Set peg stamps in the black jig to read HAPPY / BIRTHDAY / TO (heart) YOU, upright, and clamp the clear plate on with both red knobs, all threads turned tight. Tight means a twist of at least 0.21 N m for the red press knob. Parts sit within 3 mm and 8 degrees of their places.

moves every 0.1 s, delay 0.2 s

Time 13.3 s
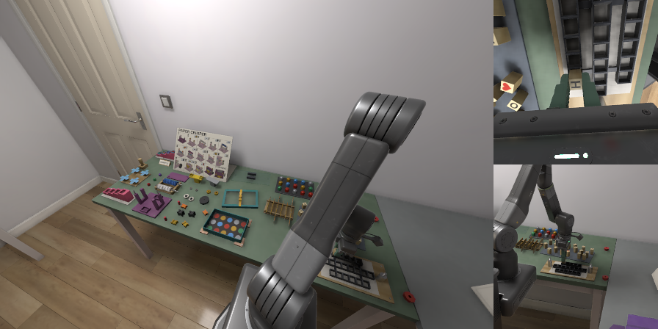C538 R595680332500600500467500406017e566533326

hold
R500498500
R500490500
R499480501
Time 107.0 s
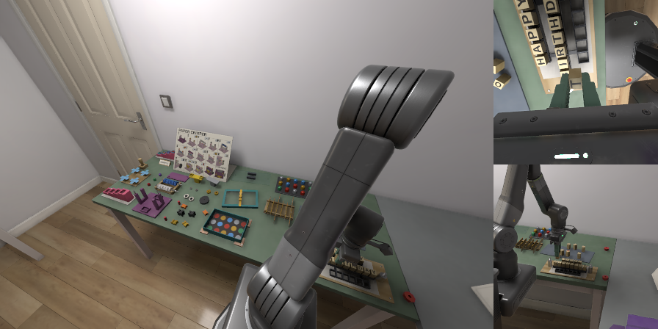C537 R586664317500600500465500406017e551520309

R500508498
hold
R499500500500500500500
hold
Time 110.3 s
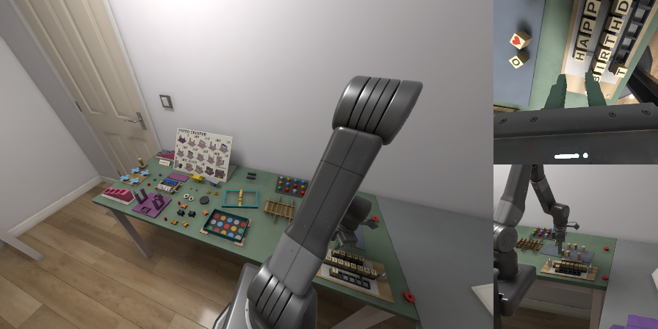C538 R589668336500600500503500400027e554525321

R507502535501482500500
R506506532501483500500
R504512523500489500500
R501517513500496500500
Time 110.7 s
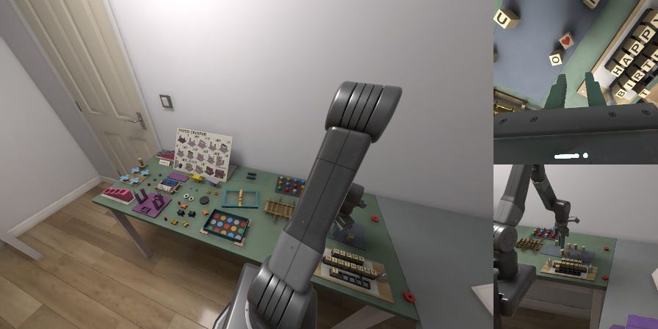C538 R593668352500600500530500405027e555529328

R500513505
R500507501
hold
R499500499
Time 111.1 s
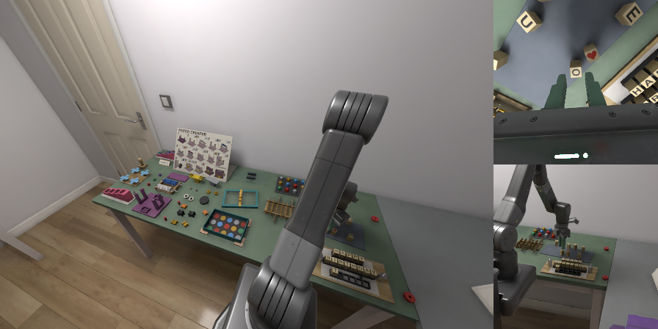C538 R594674359500600499540500408027e557534335

hold
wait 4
R499499498
hold
hold
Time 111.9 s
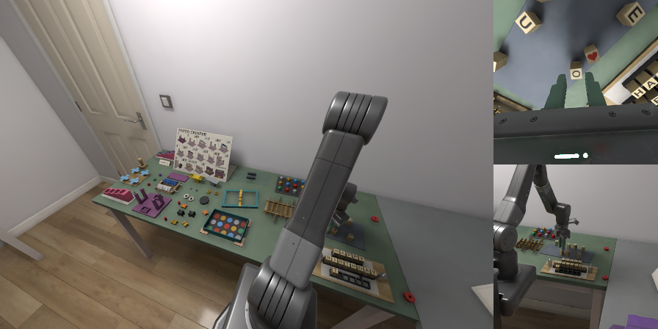C538 R594675359500600500540500408027e558534336

hold
R500502500500501500500
R501506500500502500500
R500511500
R500514499
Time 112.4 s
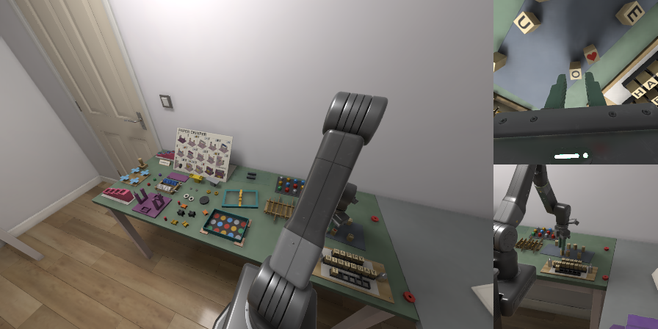C538 R594676359500600500539500408027e558535336

R499511499
R499506499
hold
hold
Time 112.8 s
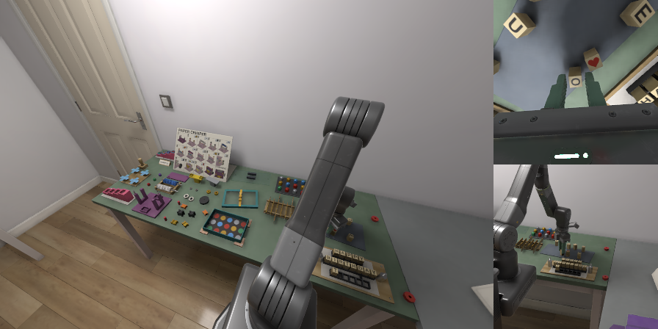C538 R594681359500600500538500408027e560538339

R500499500500500499473
hold
R499499499
hold
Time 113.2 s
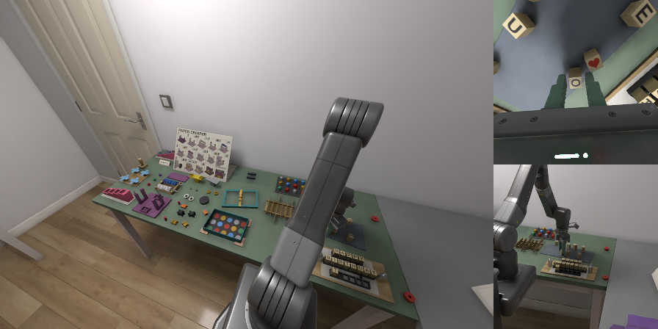C538 R594681359500600500538499408027e561538340

hold
hold
R499498500
R499489499
R499478499
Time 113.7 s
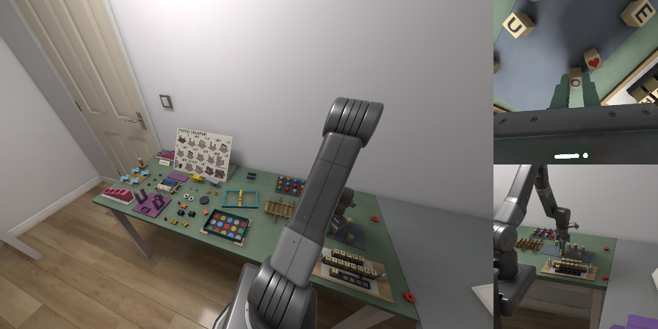C538 R594681359500600500538499408017e560538340

R499466497
R499459493500502500500
R498467480500508501500
R497481468500513501500
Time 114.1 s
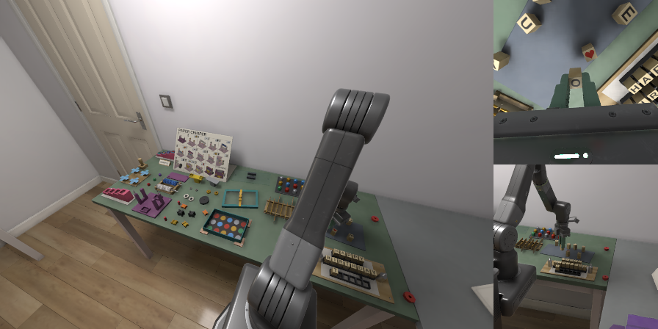C538 R594670358501600500538500407017e556533334

R497492462500517500500
R496498461500518499500
R495500460500519500500
R496500459500519500500
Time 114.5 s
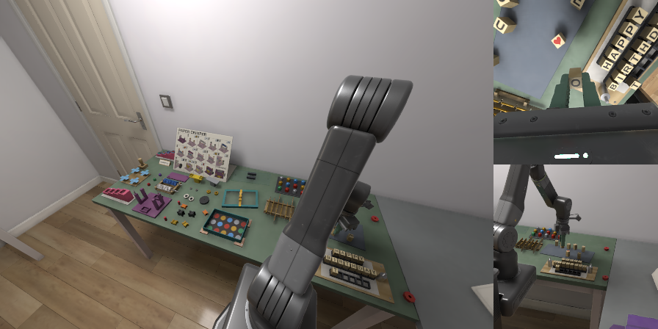C538 R593663345500600500517500402017e552525322

R496499459499519500500
R496500460499518500500
R496501461500518500500
R496505462500517500500
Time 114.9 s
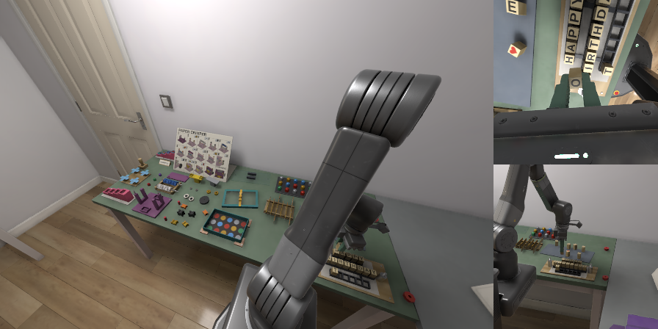C538 R591663327500600500488500401017e553521313

R497512472499512500500
R498517484499505500500
R499515494
R499508498
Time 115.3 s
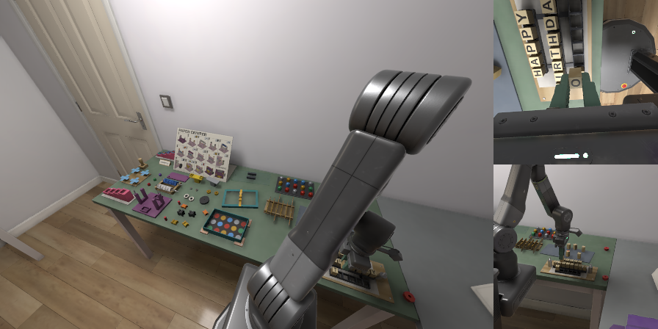C537 R590666313500600500468500405017e556521308

R499503500
hold
hold
hold
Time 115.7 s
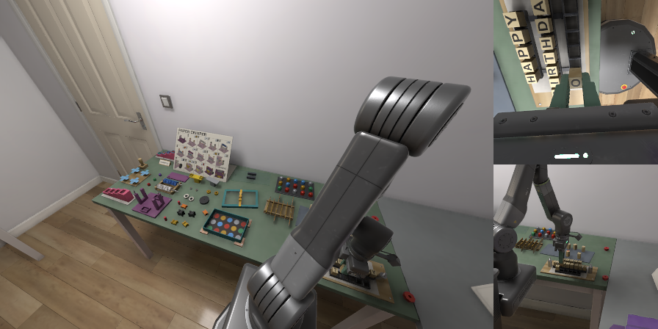C538 R590670312500600500468500405017e561524311

R499499500500501500500
R499501500
R500508499
R500515499
R500518500
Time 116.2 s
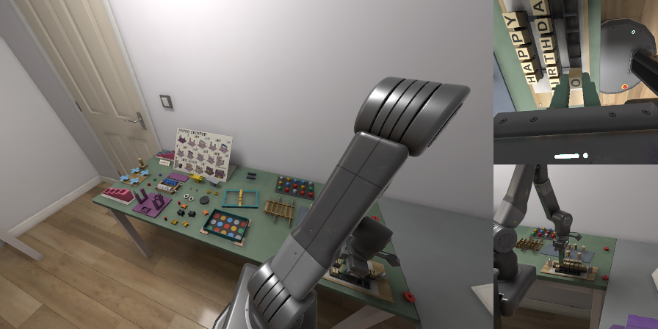C538 R590671312500600500467500406017e561524311

R500517500
R499515500
R499512500500500499510
R499507499
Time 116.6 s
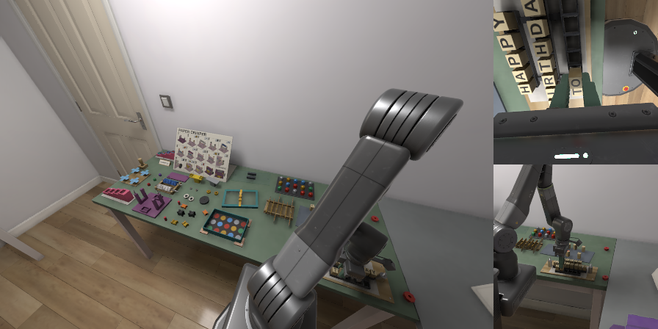C538 R591678312500600500467500406017e568529316

hold
hold
hold
hold
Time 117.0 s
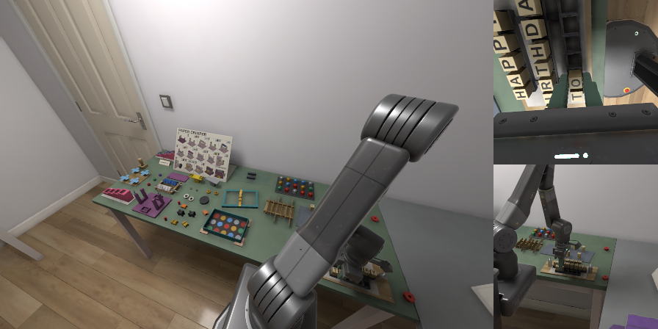C538 R590681312500600500467500406027e571532318

R500498500
R500491500
R499482501
R500473505
R502469512500502500500
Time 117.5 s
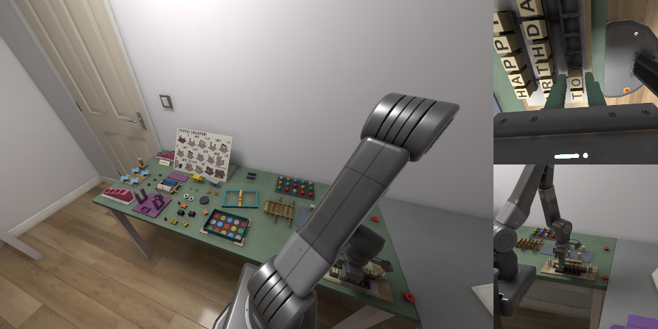C538 R591679312500600500467500406027e570531317

R507478526500508500500
R510490539500513500500
R513498546500515500500
R513500547500516500500
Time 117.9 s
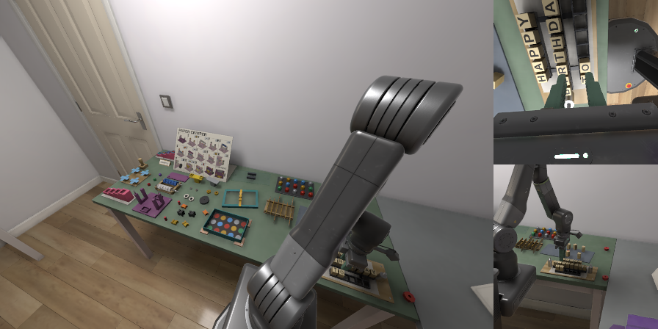C537 R592668319501600500462500408027e559523313

R513500547501516500500
R513500547501516500500
R512503544500515500500
R510508539500513500500
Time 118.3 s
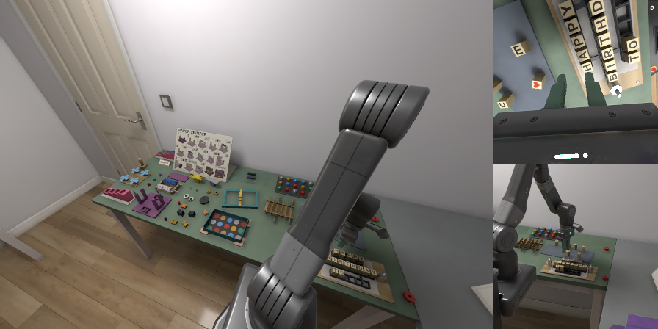C538 R598668339500600499441500419027e559527322

R507513525501508500500
R503515511
R500512503
R499506500
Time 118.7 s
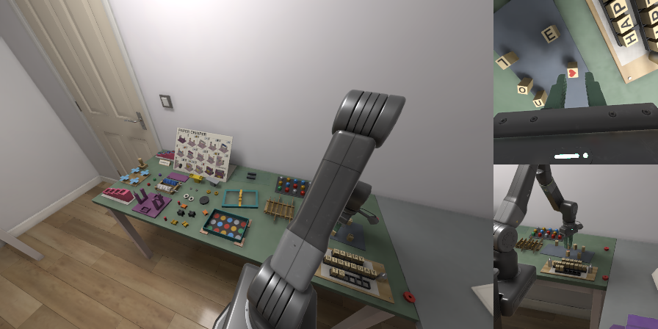C538 R603671355500600499427499432027e561533331

R499502499
hold
hold
hold
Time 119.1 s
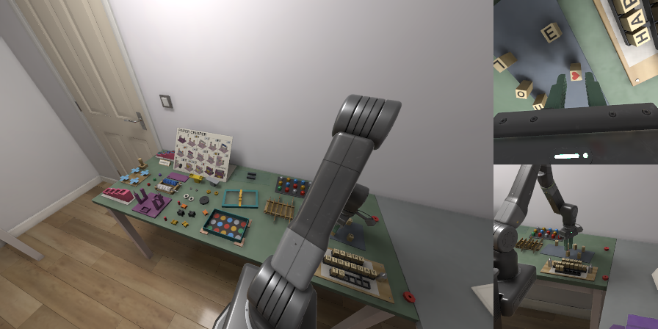C538 R603675356500600500427500432027e563536333

R499502499
R499506499
R499511499
R499513500
R499511499
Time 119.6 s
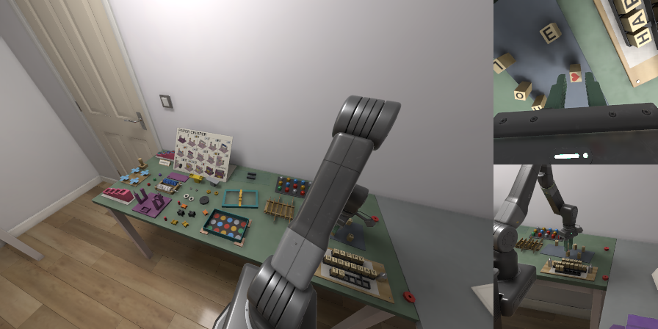C538 R603676356500600500427500432027e564536334

R500506499
hold
hold
R499499500500499500473
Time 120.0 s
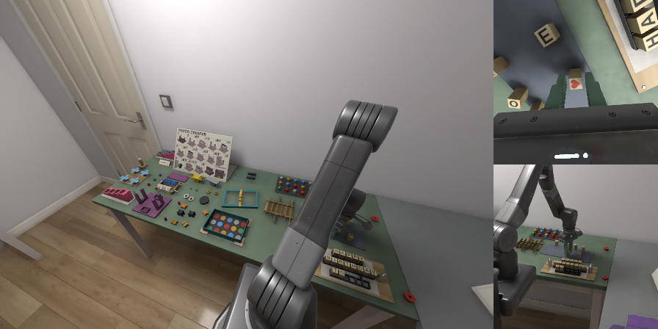C538 R603681356500600500427500432027e566539337

hold
hold
hold
R499498499
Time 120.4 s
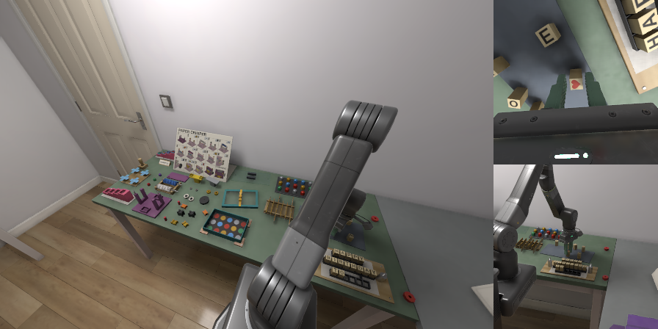C538 R603681356500600500428500431019e566540337

R499490499
R499479499
R499466498
R498459493
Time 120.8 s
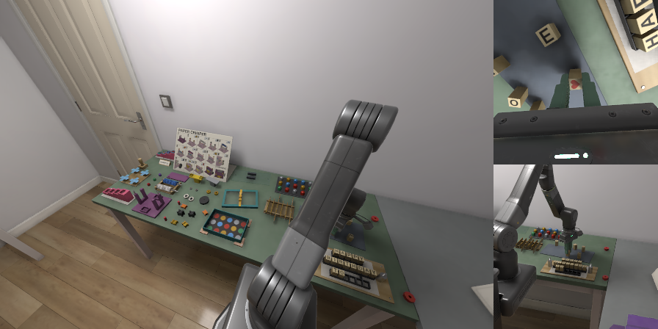C538 R603680356500600500428500431017e565538336

R496467479500495500500
R494480464500490500500
R493491454500486500500
R492497449499484500500
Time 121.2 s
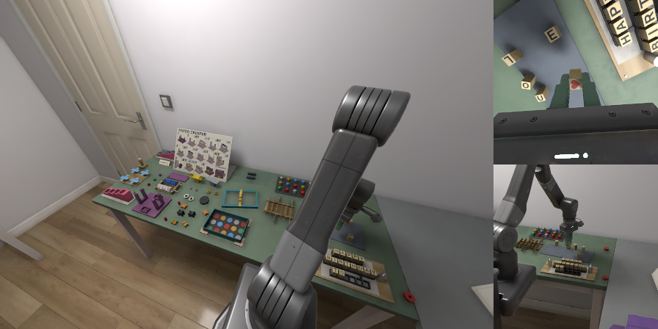C538 R602665352500600500430500429017e558529326

R492500447499483500500
R492500448500483500500
R492502450500484500500
R492505454499486500500
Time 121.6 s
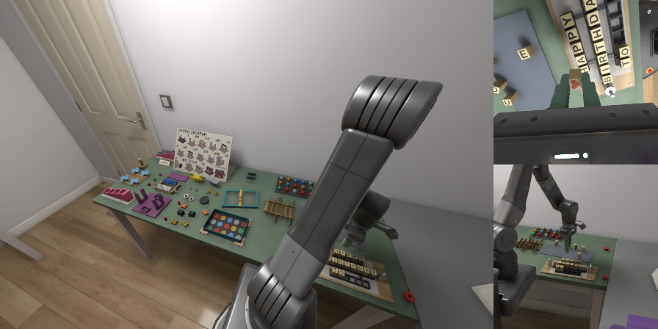C538 R599663330500600500448500414017e557523314

R494512468499491499500
R497517484500496499500
R499514494
R500508499
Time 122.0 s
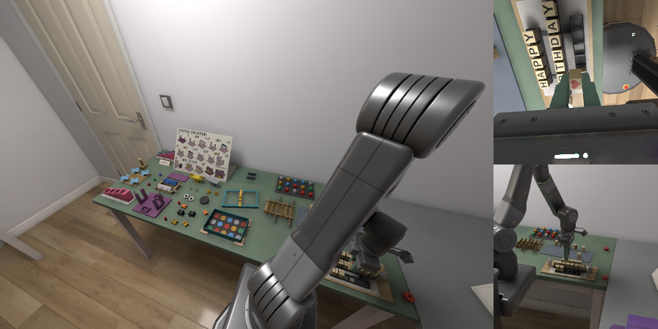C537 R597666312500600500466500406017e560522307

R499503500
hold
hold
hold
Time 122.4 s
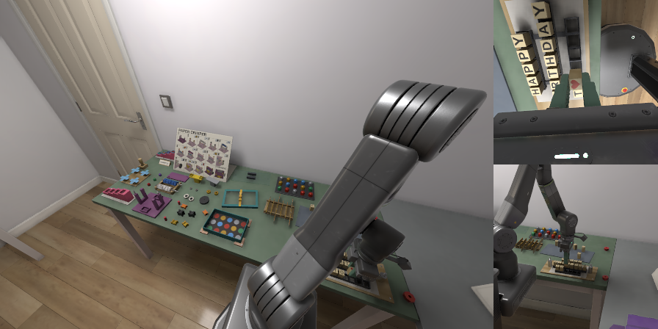C538 R596670310500600500467500406017e564525309

hold
R499500501
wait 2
R499499500
hold
R499501500
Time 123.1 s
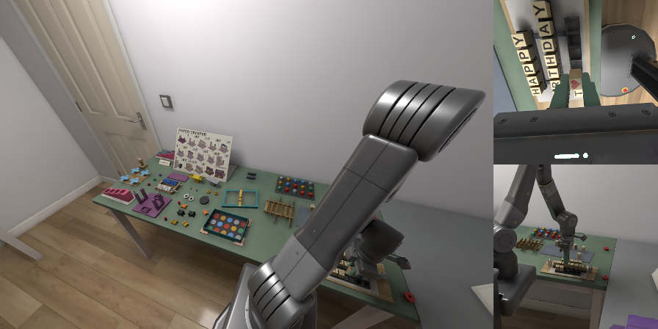C538 R596670310500600500467500406017e564525309

R499508499
R499515499500499500500
R499517499
R499517500
R499515500
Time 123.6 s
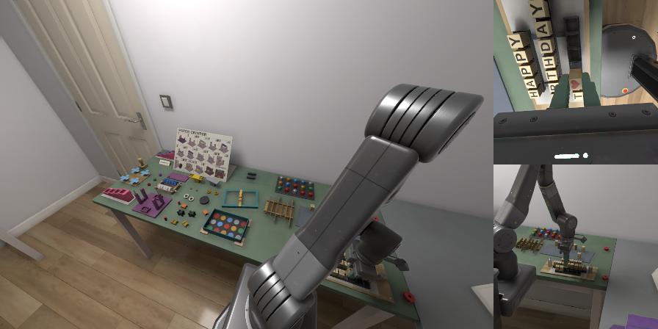C538 R596674310500600500468500405017e567527311

R499512500500500500510
R499506500
hold
hold
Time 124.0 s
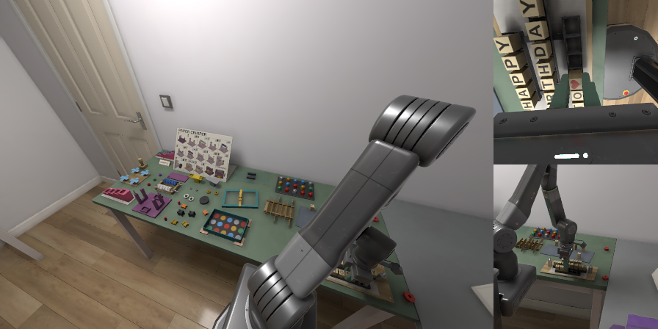C538 R596680310500600500468500405017e574532315

R499498499
R499490499
R499481501
R498473506
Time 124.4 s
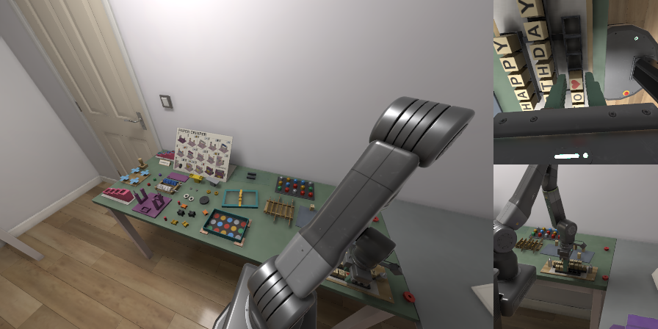C538 R596681310500600500468500405027e574532315

R498470514500502500500
R496478529500508500500
R495490542500515500500
R495498549500523500500
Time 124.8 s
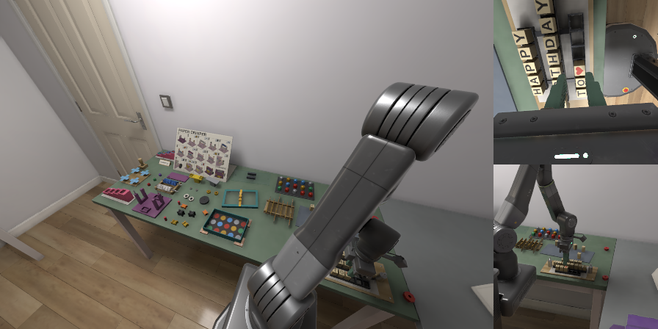C538 R596670313500600500467500406027e563525311

R495500551500528500500
R494500551500530500500
R494500550500531500500
R495500550501531500500
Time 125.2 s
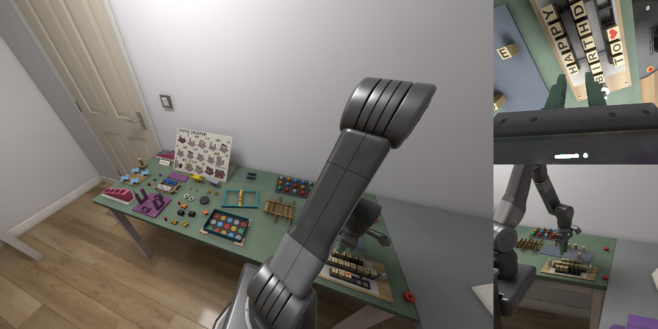C538 R594668333500600500439500421027e557525319

R495499550501531500500
R494499550501531500500
R494499550501531500500
R495500550501531500500
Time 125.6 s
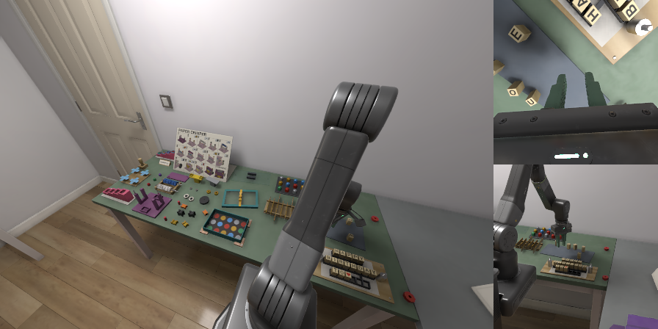C538 R592668356500600499410500457027e553529330

R495500549500530500500
R495503546500523501500
R495506541501515500500
R497512528501507500500
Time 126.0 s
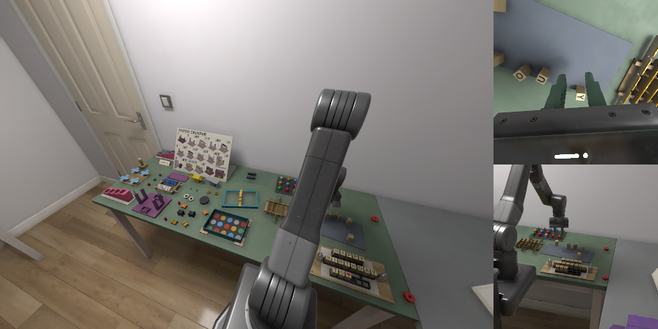C538 R589668378500600499400500502027e551534340

R498516513
R499513504
R499507500
hold
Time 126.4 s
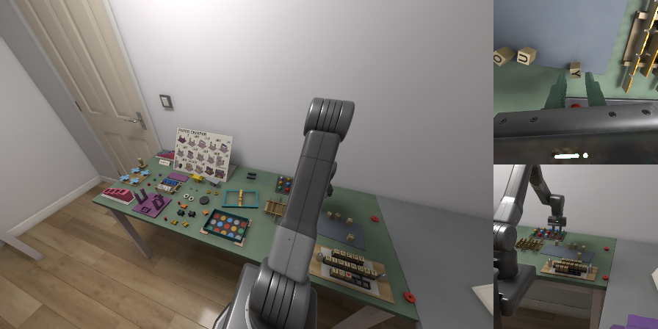C538 R588673391500600499401500516027e551541348

R500500499
hold
hold
hold
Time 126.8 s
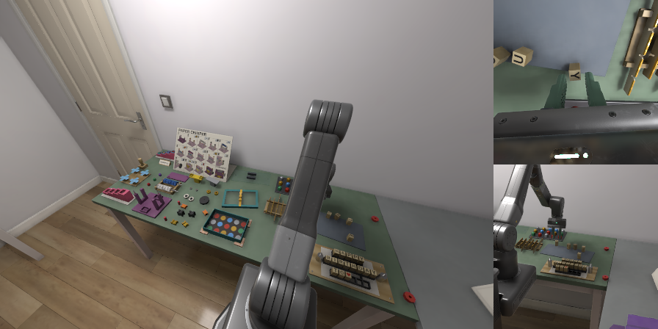C538 R588675391500600500401500516027e551542349

hold
hold
R500499498
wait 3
R499503500500501500500
R499506500
R500511499500501500500
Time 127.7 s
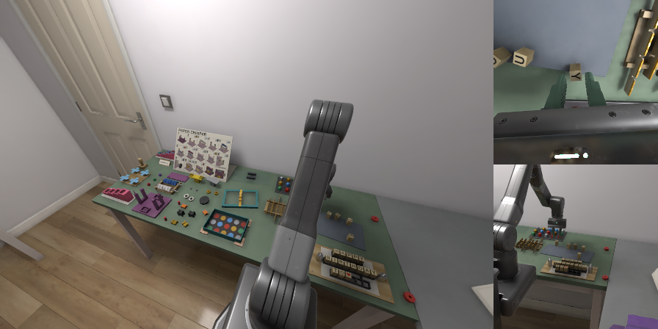C538 R588675391500600500401500516027e551542349

R500514499
R500511499
R499506500500500500473
hold
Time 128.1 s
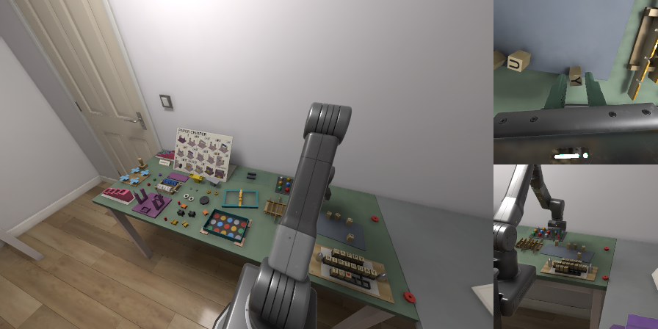C538 R588680391500600500402500517027e552545352

hold
hold
hold
hold
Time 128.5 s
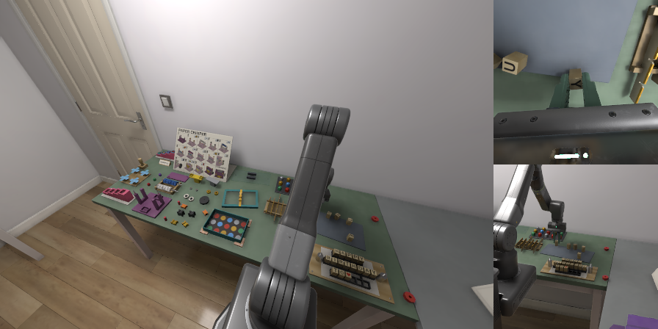C538 R588681391500600499402500517017e553546353

R500498499
R500489499
R500478499
R500465497
R500459492500501500500
R502467477500505500500
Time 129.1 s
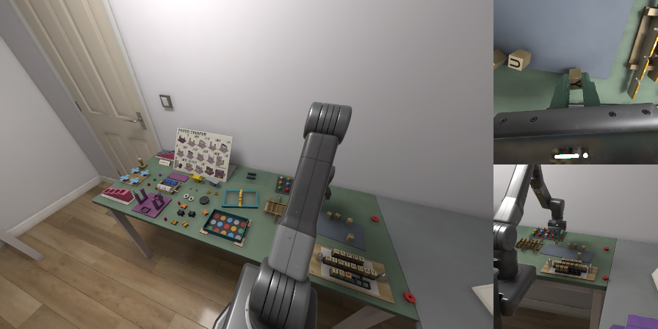C538 R588677391500600500402500517017e552543350

R505481462500512500500
R508492452500523500500
R509498448500533500500
R508500446500537500500
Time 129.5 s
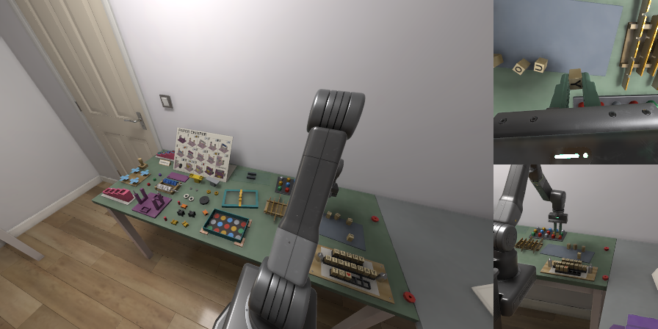C538 R590663382500600500403500526017e550533338

R508499446499538500500
R508499446499539500500
R508500446499539499500
R508499446500539499500
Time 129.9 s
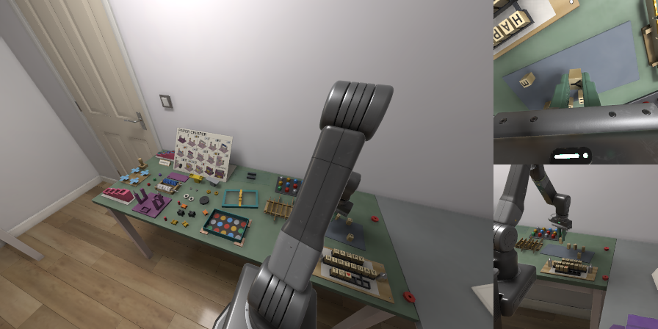C538 R594663359499600500431499572017e552527327

R507499446500539500500
R507499446500539500500
R508500447499537500500
R508502449499530500500
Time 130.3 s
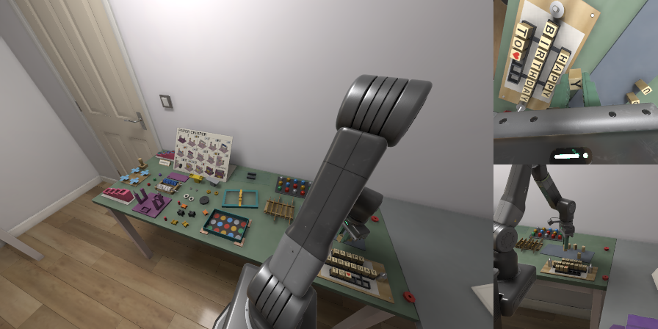C538 R597663335500600501484499599017e556523316

R507505452499522500500
R505512467499512499500
R502518483
R500515494
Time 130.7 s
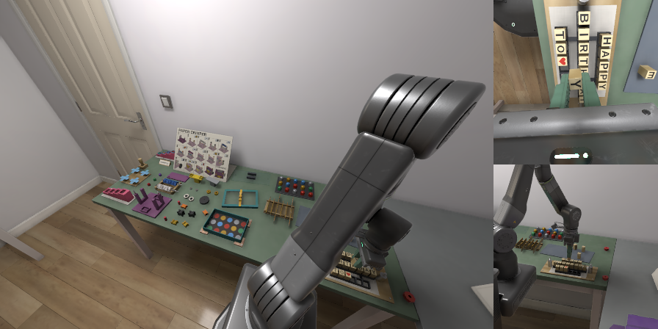C538 R601664313499600501530500595017e560522306

R500508498
hold
hold
hold
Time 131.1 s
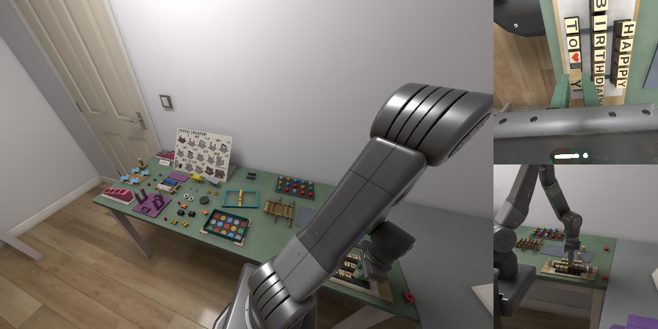C538 R602670308500600500533500594017e567525307

hold
hold
R499500501
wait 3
R498508500
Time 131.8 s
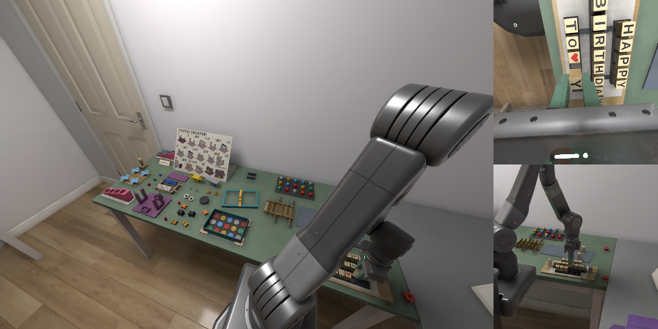C538 R602670308500600500533500594017e567526307

R498516500
R499518500
R499516499
R499514499
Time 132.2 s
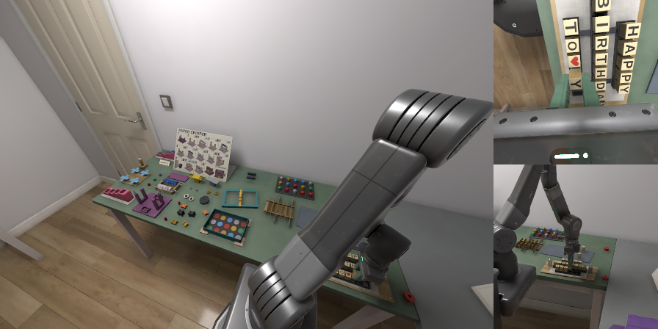C538 R602675308500600500533500595017e570528309

R499512500500500500510
hold
R499502500
hold
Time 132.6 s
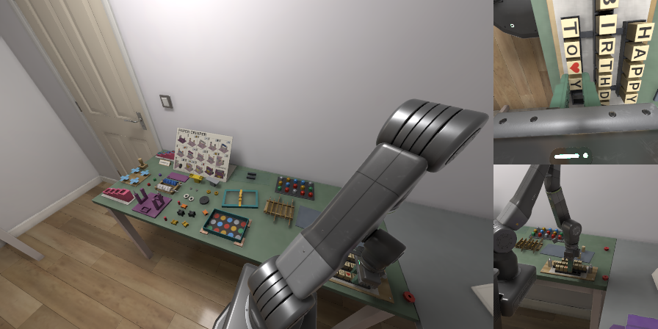C538 R602681308500600500533500595017e576533313

hold
hold
R499498500
R499490500
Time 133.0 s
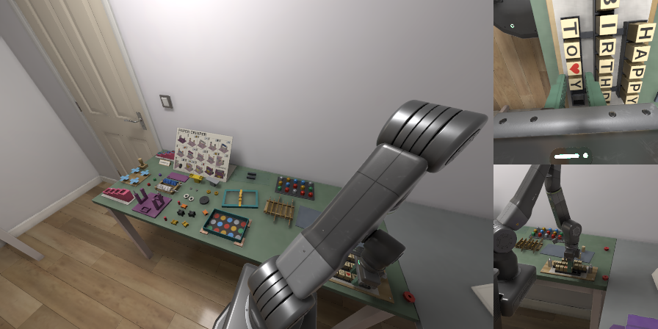C538 R602681308500600500533500594027e577533313

R499481501
R500472506500499500500
R502469515500497500500
R505479529500491500500
